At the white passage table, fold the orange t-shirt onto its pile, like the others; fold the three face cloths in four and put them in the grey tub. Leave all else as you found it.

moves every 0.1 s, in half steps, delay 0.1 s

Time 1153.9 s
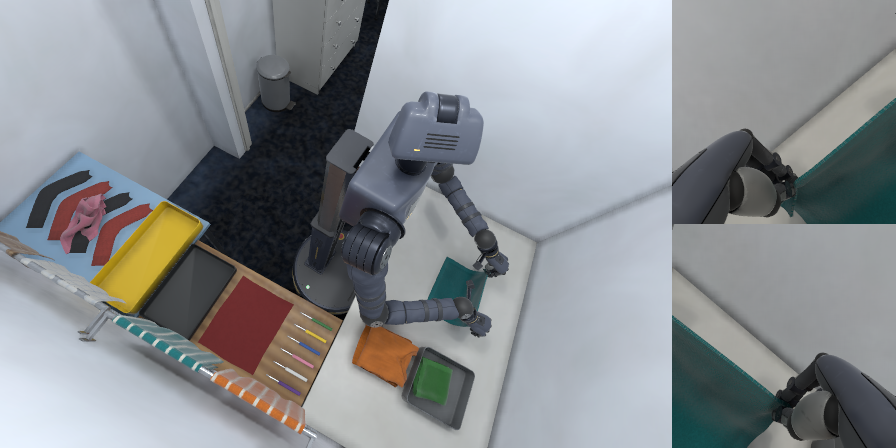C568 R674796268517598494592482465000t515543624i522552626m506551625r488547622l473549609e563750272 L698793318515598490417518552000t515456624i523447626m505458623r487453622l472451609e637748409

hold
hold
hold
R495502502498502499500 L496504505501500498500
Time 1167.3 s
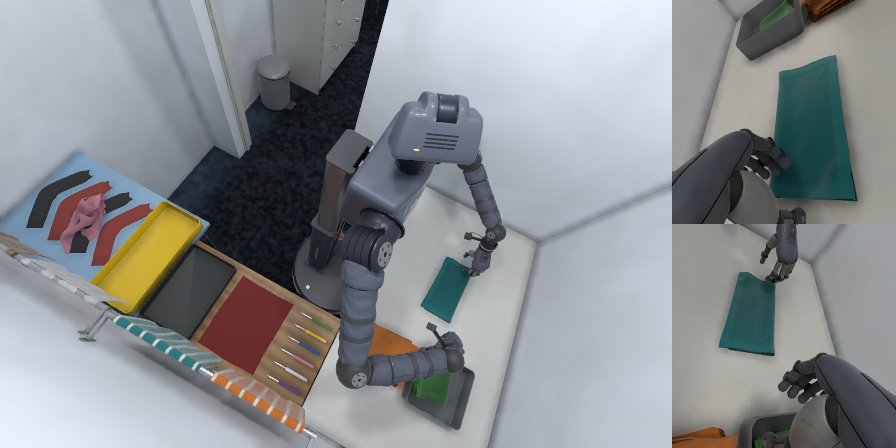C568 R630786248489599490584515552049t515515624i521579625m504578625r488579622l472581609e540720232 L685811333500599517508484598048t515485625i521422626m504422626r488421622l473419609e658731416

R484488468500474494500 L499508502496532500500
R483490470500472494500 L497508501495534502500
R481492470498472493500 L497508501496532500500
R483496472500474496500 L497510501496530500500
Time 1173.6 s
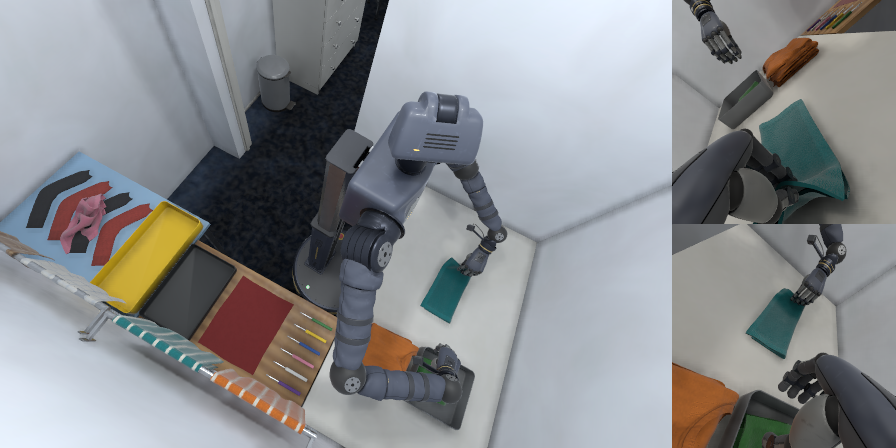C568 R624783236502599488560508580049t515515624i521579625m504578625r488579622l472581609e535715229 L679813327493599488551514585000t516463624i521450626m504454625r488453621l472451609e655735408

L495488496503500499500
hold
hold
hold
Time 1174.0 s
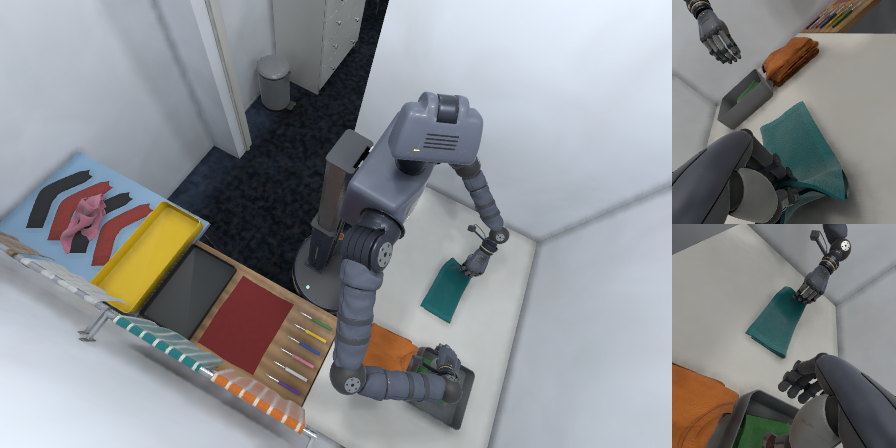C568 R624783236502599488560508580049t515515624i521579625m504578625r488579622l472581609e535715229 L678810326494599490551511585000t516463624i521450626m504454625r488453621l472451609e656734409

hold
L498492495503500499500
L495486490505500498500
L490478486506500496500
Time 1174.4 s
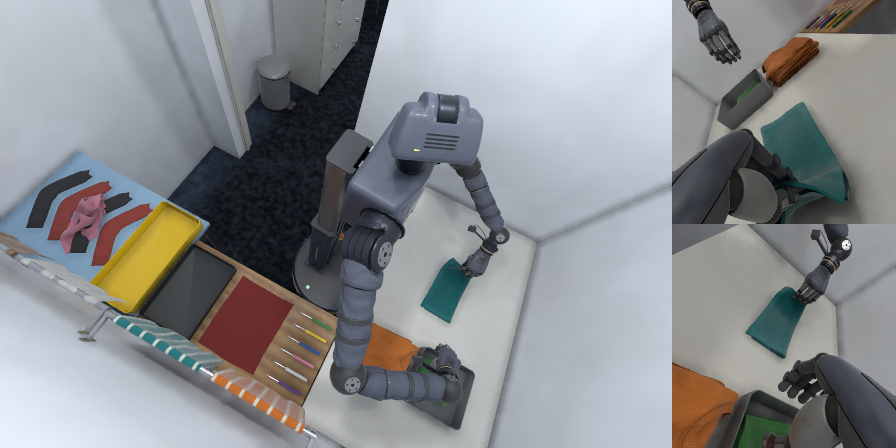C568 R624783236502599488560508580049t515515624i521579625m504578625r488579622l472581609e535715229 L678809325494599492551510586000t516463624i521450626m504454625r488453621l472451609e657734409

L486474480508500495500
L483470472511500493500
L478468466512500492500
L475472463512500492500
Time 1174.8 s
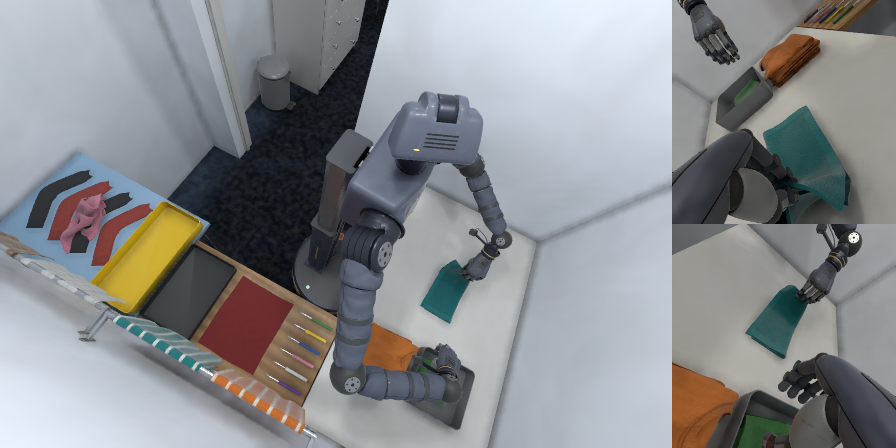C568 R624783236502599488560508580049t515515624i521579625m504578625r488579622l472581609e535715229 L675803320499600499551502586000t516463624i521450626m504454625r488453621l472451609e659732408

L475478459511500493500
L473484458513502494500
L471486457513500494500
L472490455511500493500
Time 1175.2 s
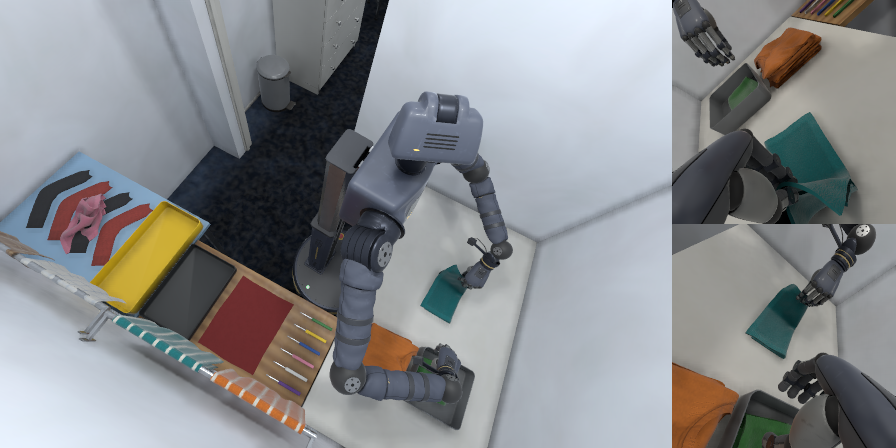C568 R624783236502599488560508580049t515515624i521579625m504578625r488579622l472581609e535715229 L669799311504600508551491585000t516463624i521450626m504454625r488453621l472451609e661730401

L472496455509500493500
L471504457509500493500
L473512458508500495500e494498447
L474520461508500495500
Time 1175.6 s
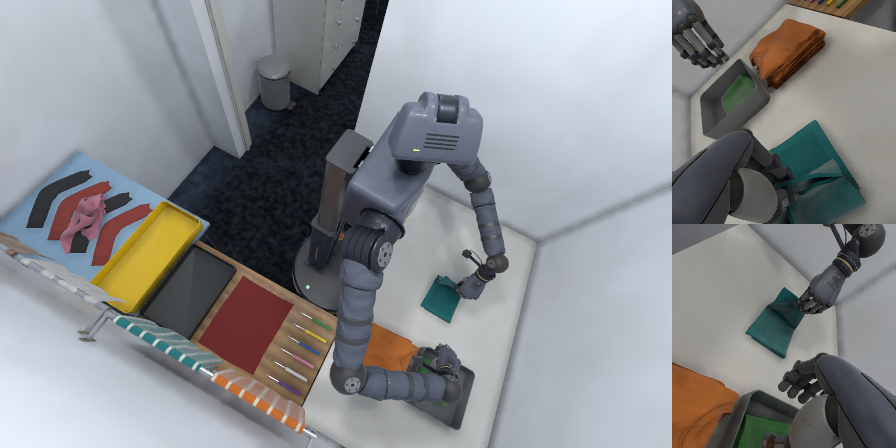C568 R624783236502599488560508580049t515515624i521579625m504578625r488579622l472581609e535715229 L663799302509598516551482584000t516463624i521450626m504454625r488453621l472451609e661730391

L476524461508500495500
L475528463508500495500
L477528464508500495500
L476530466508500495500
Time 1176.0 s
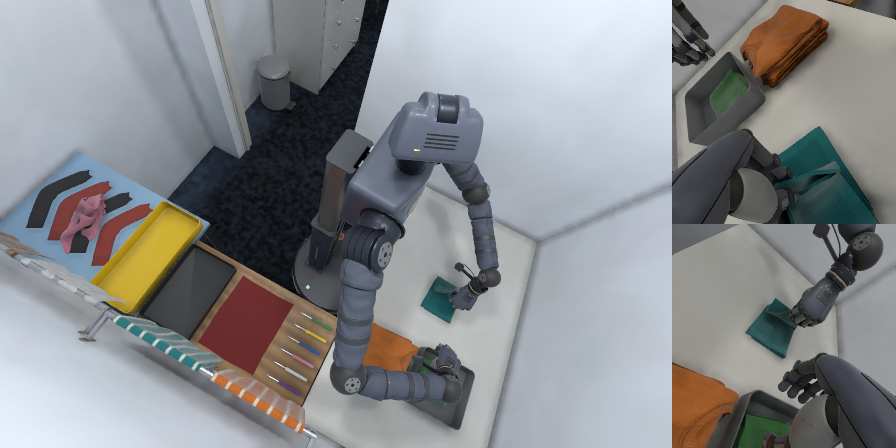C568 R624783235502599488560508580049t515515624i521579625m504578625r488579622l472581609e535715229 L658804294513597522549474583000t516463624i521450626m504454625r488453621l472451609e658730378

L478534468506500496500
L482534474506500496500
L486530480506500496500
L490524486
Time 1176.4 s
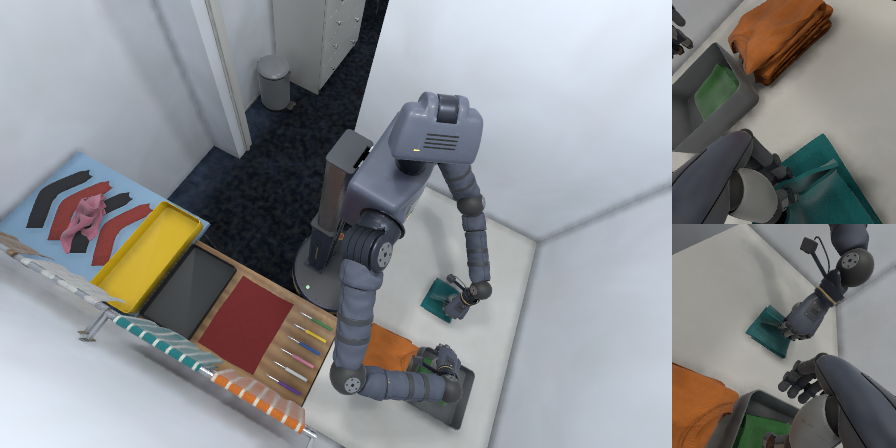C568 R624783235502599488560508580049t515515624i521579625m504578625r488579622l472581609e535715229 L654812287516595528548468581000t516463624i521450625m504454625r488453621l472451609e651731367

L493516491501502498500
L497508497501502498500
hold
hold
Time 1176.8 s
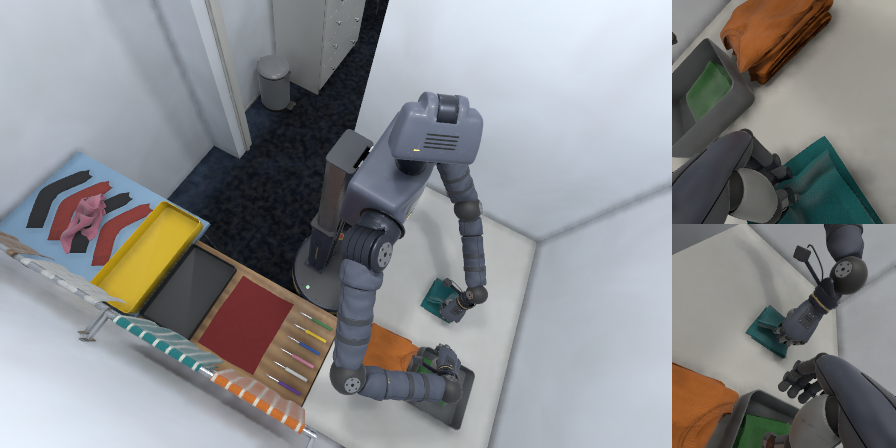C568 R624783235502599488560508580049t515515624i521579625m504578625r488579622l472581609e535715229 L653815286518594529549466580000t516463624i521450625m504454625r488453621l472451609e648732362

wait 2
L499500497
L498500495502498501500
L496500492
L495502490501500498500e500490483
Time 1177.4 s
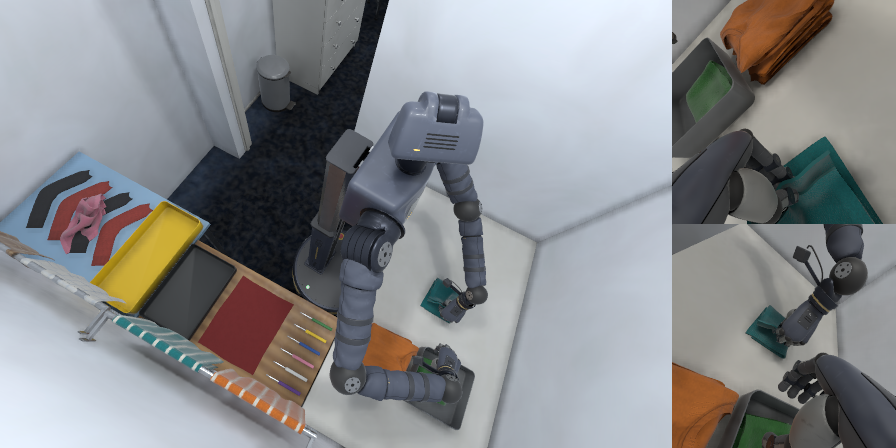C568 R624783236502599488560508580049t515515624i521579625m504578625r488579622l472581609e535715229 L653815285517594529548466581000t516463624i521450625m504454625r488453621l472451609e647731361

L496502488501500498500e499486478
L498500489503498499500e494488476
L494500487503498499500e491492478
L496502488
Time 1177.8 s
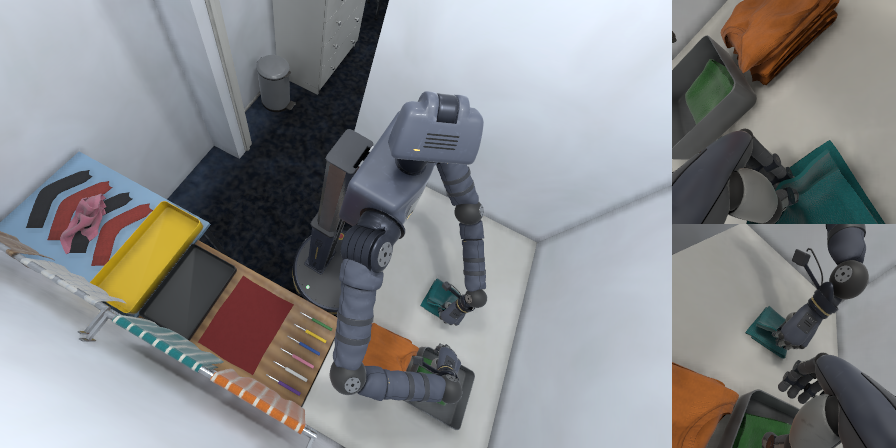C568 R624783235502599488560508580049t515515624i521579625m504578625r488579622l472581609e535715229 L652815283518593531547464581000t516463624i521450625m504454625r488453621l472451609e646729357

L497502490501500498500
hold
L501500498
hold
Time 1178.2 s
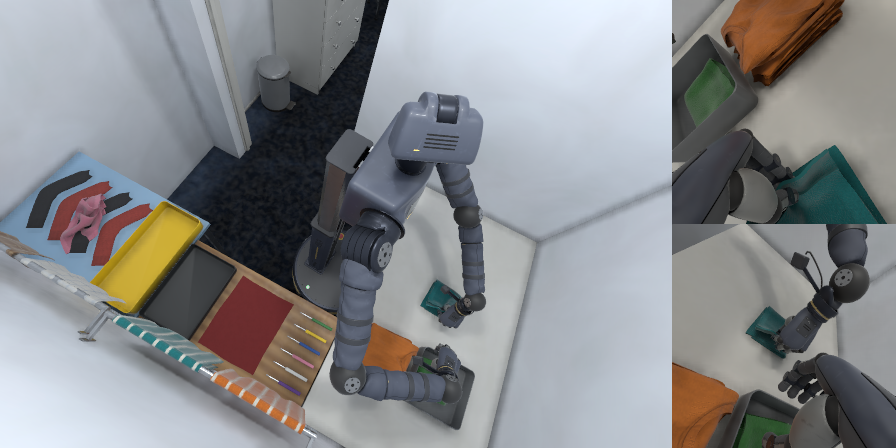C568 R624783235502599488560508580049t515515624i521579625m504578625r488579622l472581609e535715229 L651816281519593532547463580000t516463624i521450625m504454625r488453621l472451609e645728354

hold
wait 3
Lt505460477i497523488m501508494r499497501l499497500
L498500499t502482491i499503497m500492499r499490501l498488502
Lt500511499i500480501m500478501r499474501l499476501
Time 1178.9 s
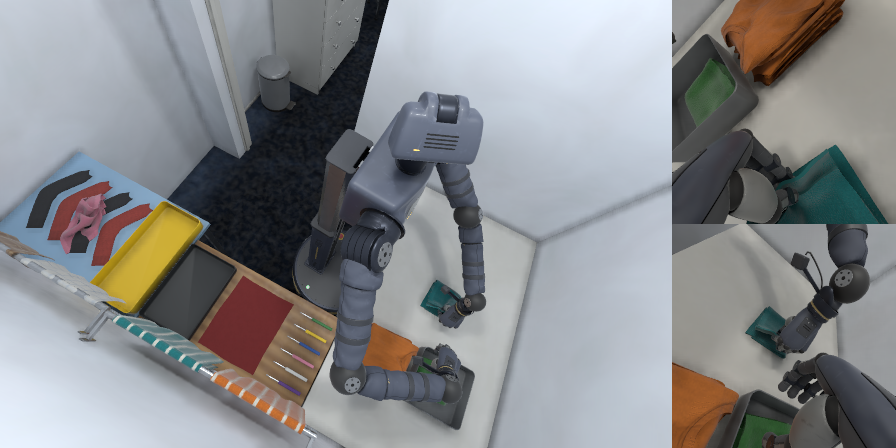C568 R624783235502599488560508580049t515515624i521579625m504578625r488579622l472581609e535715229 L651816280519593532547463580000t516463624i521450626m503454624r487452622l472449610e645728354

Lt500523501i500475501m501471502r500473500l501475500
Lt500528502i499477499m501480501r501482499l502484499
Lt499515501i500487499m501487500r501491499l502491499
Li500495499m500495499l501495499
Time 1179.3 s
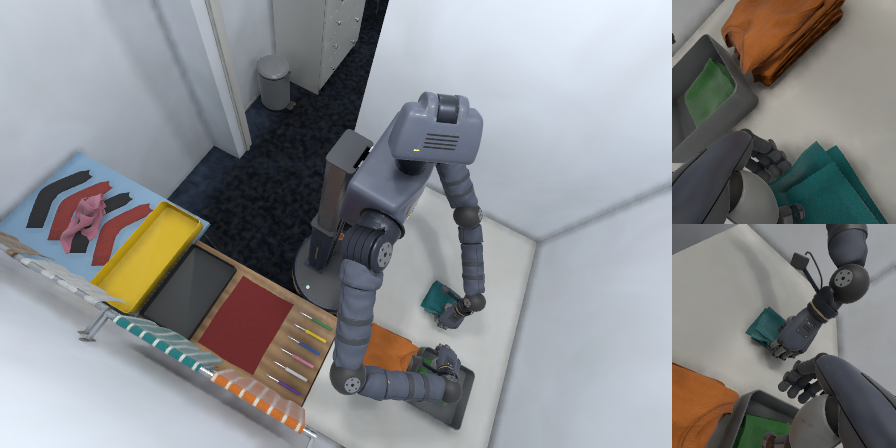C568 R624783235502599488560508580049t515515624i521579625m504578625r488579622l472581609e535715229 L651816280519593532547463580044t515484624i521424626m504425626r487424622l472423610e644728353

Lt500499500
hold
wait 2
L499500497
L498498495
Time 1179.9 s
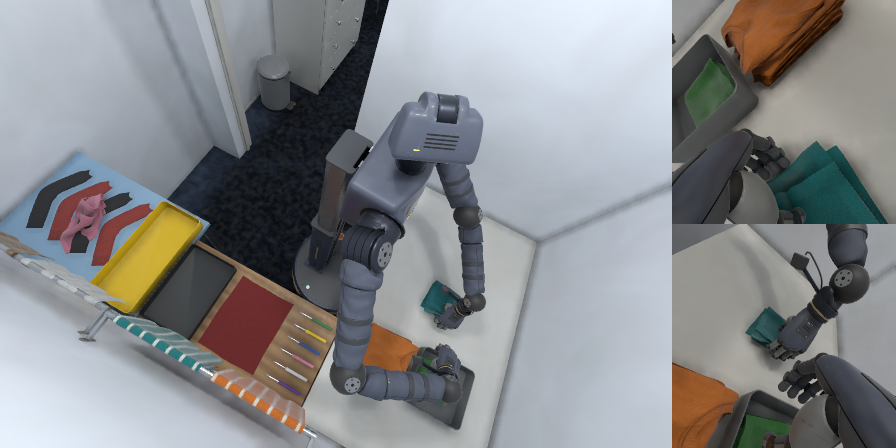C568 R624783235502599488560508580049t515515624i521579625m504578625r488579622l472581609e535715229 L651816280519593532547463580048t515485624i521421625m504422625r487421621l472419609e644728353

L498498495
L498498495
L496498492
L496496492
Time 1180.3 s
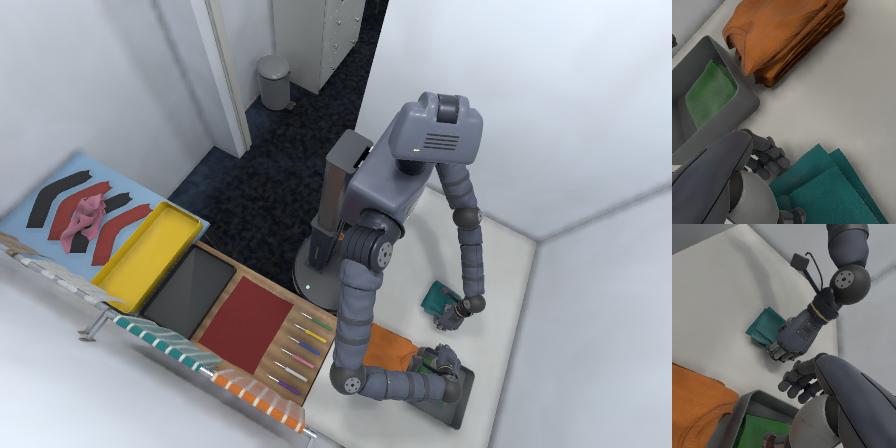C568 R624783235502599488560508580049t515515624i521579625m504578625r488579622l472581609e535715229 L650815279519593532547463580048t515485624i521421625m504422625r487421621l472419609e643728352

L495496492
L496494492
L496490492
L496486494
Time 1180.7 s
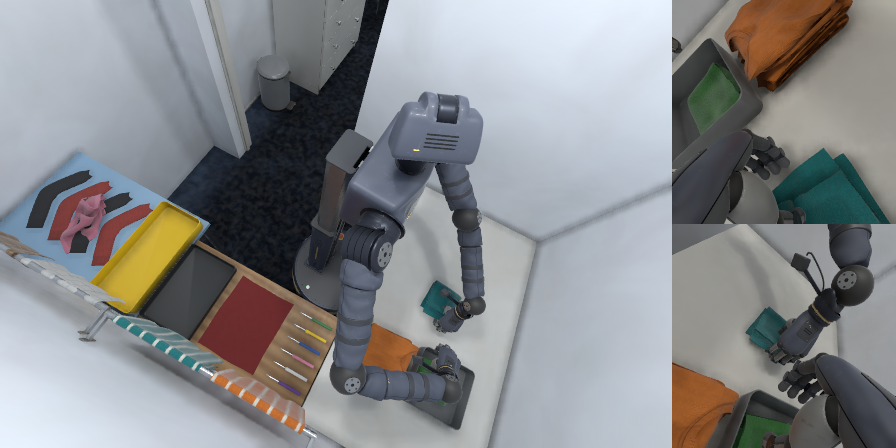C568 R624783235502599488560508580049t515515624i521579625m504578625r488579622l472581609e535715229 L650814277519593532547463580048t515485624i521421625m504422625r487421621l472419609e642727350

L496482494
L499478497
L499474497
L500470500
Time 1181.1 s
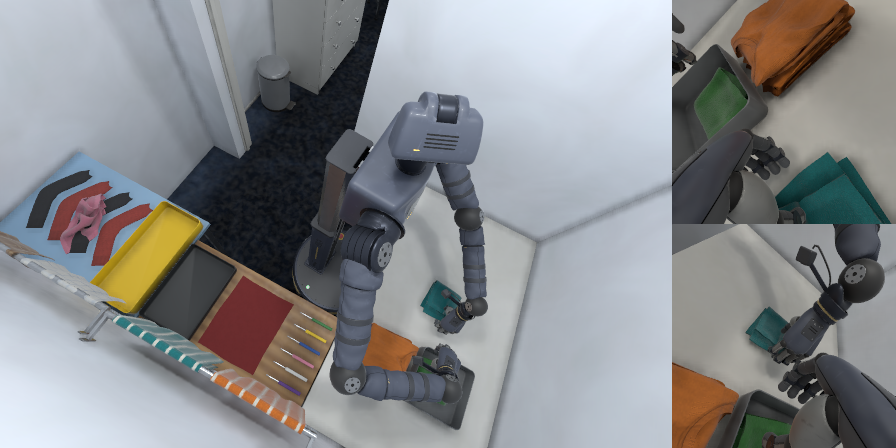C568 R624783235502599488560508580049t515515624i521579625m504578625r488579622l472581609e535715229 L649810276519593532547463580048t515485624i521421625m504422625r487421621l472419609e644726351

L499468502
L501476503
L501488503502500501500
hold
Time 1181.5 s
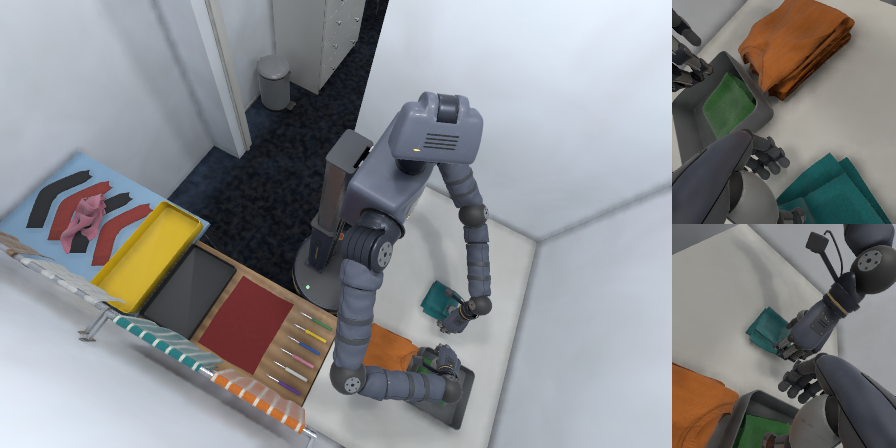C568 R624783236502599488560508580049t515515624i521579625m504578625r488579622l472581609e535715229 L649804276519593532547463580048t515484624i521421625m504422625r487421621l472419609e648725353

hold
hold
Rt500492500i500508500m500508500r500508500l501505500 L504490506497498501500
R501500503 L512478515492498504500e534494534
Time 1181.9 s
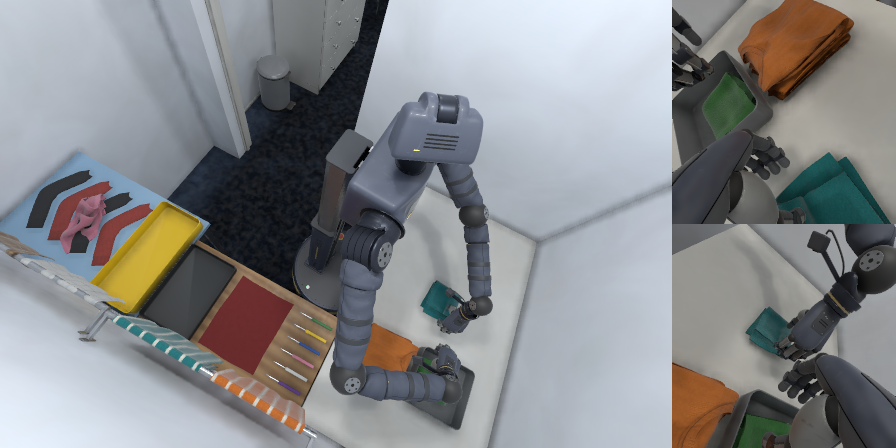C568 R624783235502599488560508580049t515515625i521579625m504579625r487579622l472582609e535715229 L649804276518593532547463580048t515484624i521421625m504422625r487421621l472419609e648725353

R505500508503498499500t500494500 L523466525490496505500e548490550
R511502517504496500500l500502500 L529458532489496507500e550492561
R513504522l499502500 L538450535486496508500e547492569
R516504527503498499500l499502500 L546444538486494510500
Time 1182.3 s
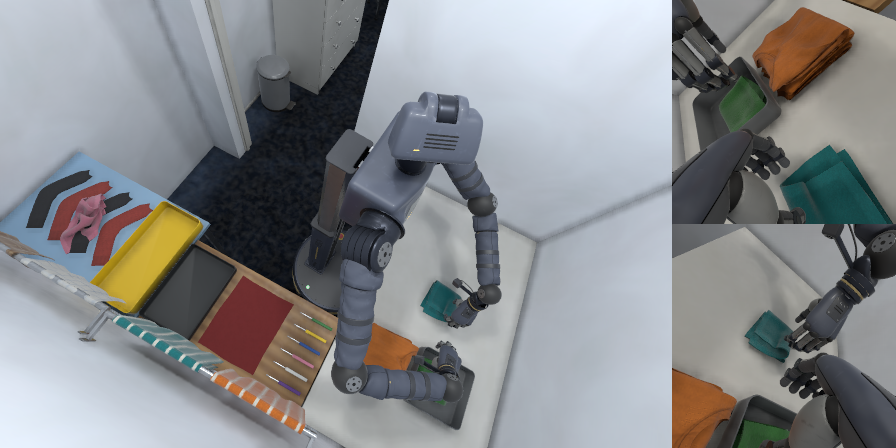C568 R625784238502600490559506581064t515507625i521586625m504586625r487586622l473587609e536716229 L654796282514596525546472584048t515484624i521421625m504422625r487421621l472419609e657723363

R518506532505496498500 L549442540486492510500
R519512535507494498500 L551446540485492507500
R523518541509496499500 L556448538485490507500
R528522546509496499500 L559452537486490508500
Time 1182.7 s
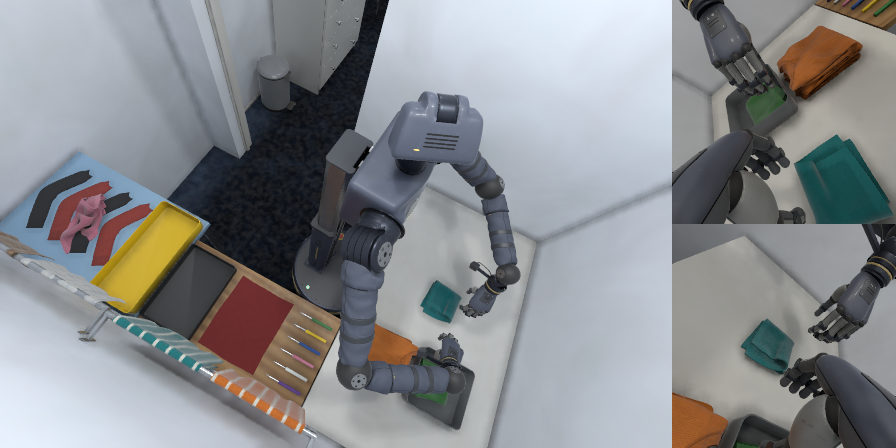C568 R629786245504600495556502583064t515507625i521586625m504586625r487586622l472589609e540719231 L665783290507599513542485590048t515484624i521421625m504422625r487421621l472419609e665721380

R531526550507496498500 L560452535487490506500
R530530552507496498500 L560452533487490506500
R531534554507496498500 L560452533487490506500
R532536557507496498500e539524523 L561454531485490505500
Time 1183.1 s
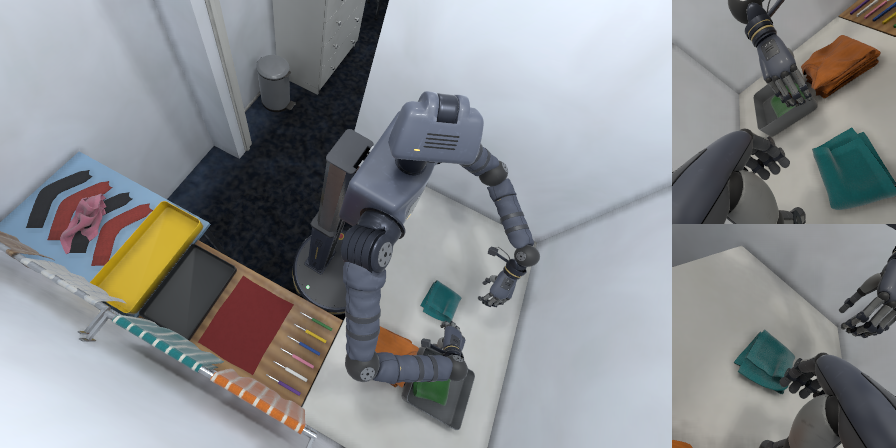C568 R636792257504600501554497584064t515507625i521586625m504586625r487586622l472589609e547725235 L678773297502600503535496594048t515484624i521421625m504422625r487421621l472419609e669718392

R532540557507496498500 L562454527483490506500
R532544557510496497500 L563456525483490506500
R530548556510496497500 L562456523481490506500e505488532
R529550553508496496500 L557458519481490506500e505490527
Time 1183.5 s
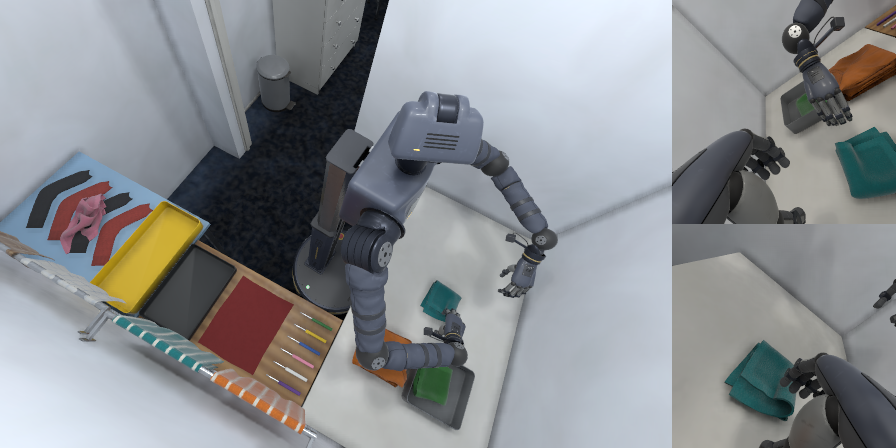C568 R643802270505600508551490586064t515507625i521586625m504586625r487586622l472589609e555732242 L692762303497599490528510596048t515484624i521421625m504422625r487421621l472419609e671716401

R526548546508498495500 L550466514481492506500e502496518
R520544537508498496500 L541474511483494505500
R514536526505498498500 L528482504486494503500
R510526519505498498500 L515490499490496503500
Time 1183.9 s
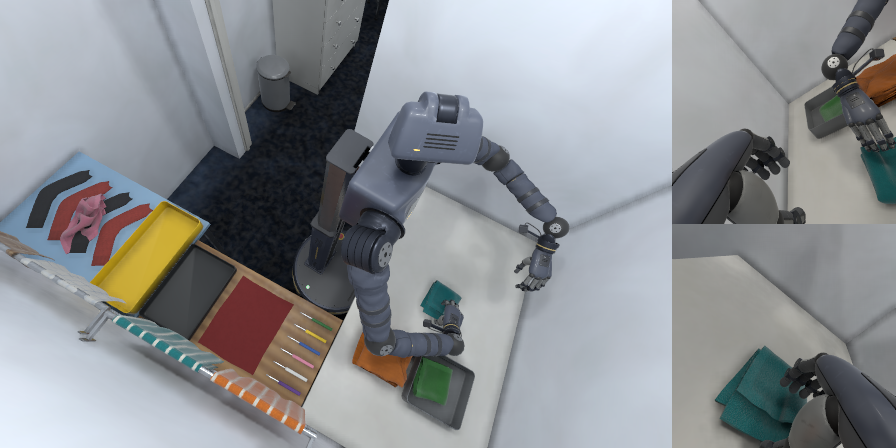C568 R649812280507599514549484586064t515507625i521586625m504586625r487586622l472589609e563738251 L702755305495597476521525595048t515484624i521421625m504422625r487421621l472419609e671714406

L506496500
hold
R500500500
hold
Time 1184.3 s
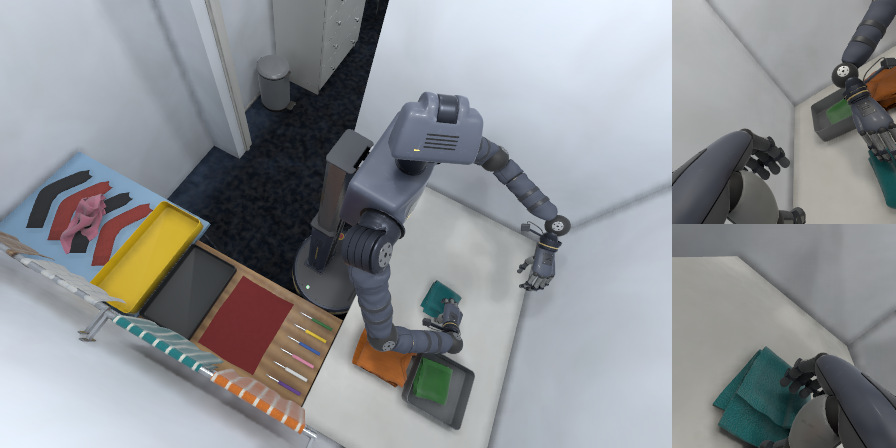C568 R649814281508598516548482586064t515507625i521586625m504586625r487586622l472589609e565739254 L704754305494596473520528594048t515484624i521421625m504422625r487421621l472419609e671715406

hold
R500504500
R498508499
R498514499501500498500
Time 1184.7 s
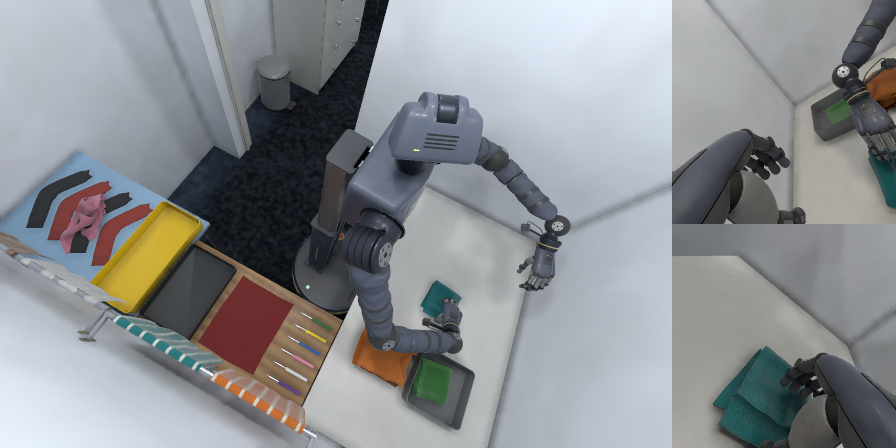C568 R650815281508598516548482586064t515507625i521586625m504586625r487586622l472589609e566740254 L703754305494596473520528594048t515484624i521421625m504422625r487421621l472419609e671715406

R501518498503500499500
R501522498503500499500
R501524498503500499500
R500524500503500499500
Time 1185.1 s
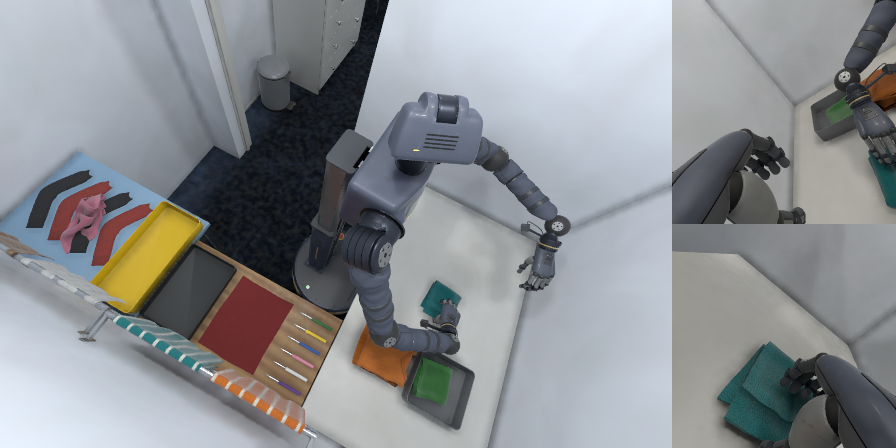C568 R650819281509598517548480586064t515507625i521586625m504586625r487586622l472589609e567741257 L703754305494596473520528594048t515484624i521421625m504422625r487421621l472419609e671715406

R500520500
R498516499501500498500
R498510499
R497508501
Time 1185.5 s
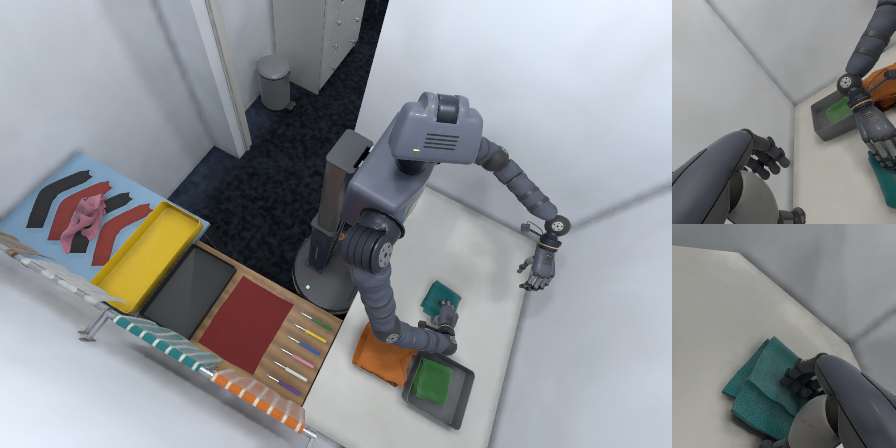C568 R650823281510598518547479585064t515507625i521587625m504586625r487586622l472589609e570742260 L703754305494596473520528594048t515484624i521421625m504422625r487421621l472419609e671715406

hold
hold
R499508502503500499500t500504500i500495500m500496500r500496500l500496500
R501508503505500498500t500505500i500494500m500495500r500495500l500495500
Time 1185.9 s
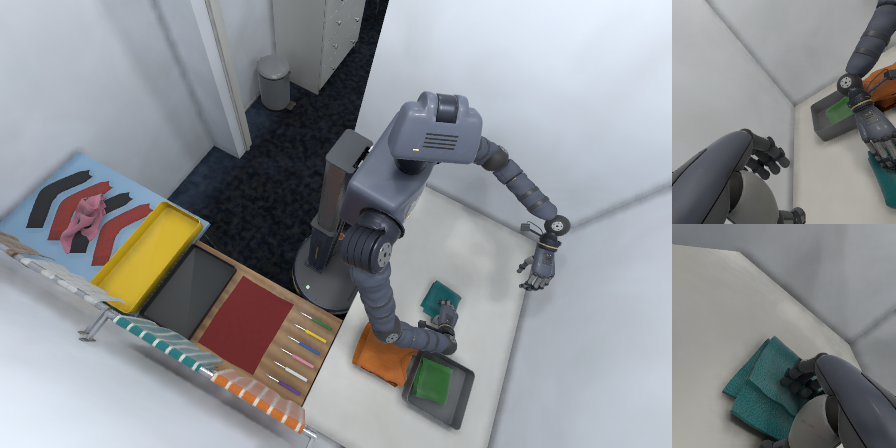C568 R650823281510598518548479586064t515507624i521586625m504586625r487586622l472589609e570742260 L703754305494596473520528594048t515484624i521421625m504422625r487421621l472419609e671715406

R500508504i500494500m500495500r500495500l500496500
R500508506505500498500i500494500m500495500r500495500l500496500
R501508509507500498500t499506500i500495500m500495500r500495500l500496500
R501510509507500498500i500495500m500495500r500495500l500496500
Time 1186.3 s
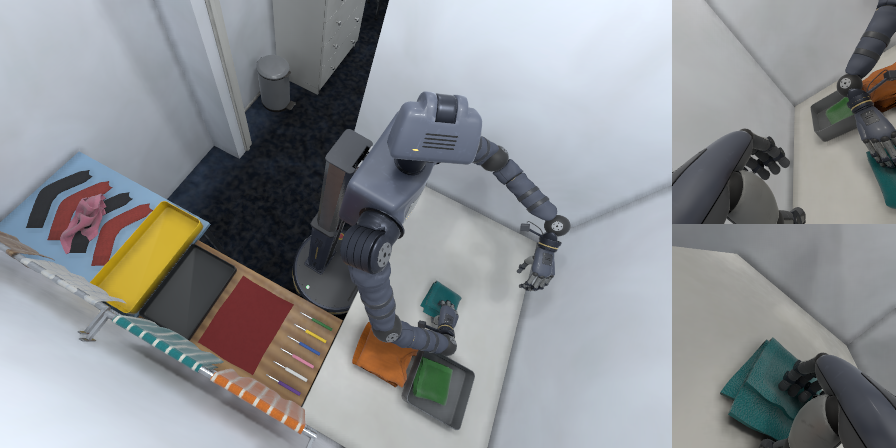C568 R650823281511597520548477585057t516508624i521579625m504580625r488580622l473582609e570742260 L703754305494596473520528594048t515484624i521421625m504422625r487421621l472419609e671715406

R500510506506500496500t500506500i500495500m500495500r500495500l500496500
R500510506506500496500t500506500i500496500m500495500r500495500l500496500
R499510508508500496500t500506500i500496500m500495500r500495500l500496500
R499510508508500496500t500506500i500496500m500495500r500495500l500496500
